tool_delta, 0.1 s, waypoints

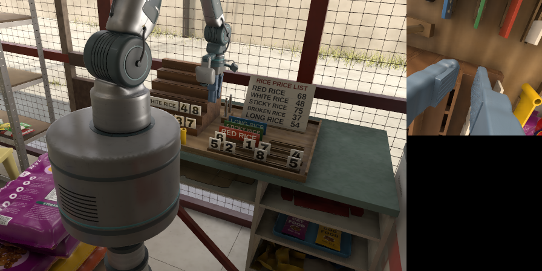R 57 447 1198, -1 100 -1, -40 -1 -92, 20. Base. Camera 594, 2 45 89, 100 -5 0

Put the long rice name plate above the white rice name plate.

R566469508500501500500 B500500500
